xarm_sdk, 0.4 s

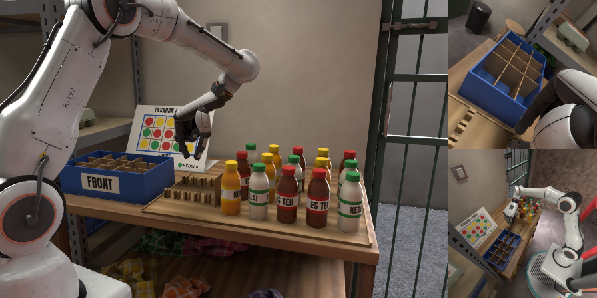R 600 26 123, 0 5 -100, -11 99 5, 2, tips 21 50 177, 23 83 178, 9 62 105, -14 57 93, -30 55 84. Camera -200 -496 379, 86 45 -25, 46 -89 0
arm.set_servo_cartesian([599.8, 26.3, 122.9, 177.3, 0.6, -173.5])
arm.set_gripper_position(10)
arm.move_thumb(21.4, 50.0, 176.7)
arm.move_index(22.7, 83.4, 177.9)
arm.move_middle(9.1, 62.4, 104.8)
arm.move_ring(-14.3, 57.4, 92.6)
arm.move_little(-30.5, 55.4, 84.2)

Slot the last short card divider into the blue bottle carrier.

arm.set_servo_cartesian([635.1, -63.2, 118.7, 179.6, 0.1, -171.6])
arm.set_gripper_position(12)
arm.move_thumb(21.3, 50.5, 175.9)
arm.move_index(22.7, 83.4, 177.8)
arm.move_middle(9.1, 62.4, 105.0)
arm.move_ring(-14.3, 57.5, 93.8)
arm.move_little(-30.0, 55.5, 84.1)
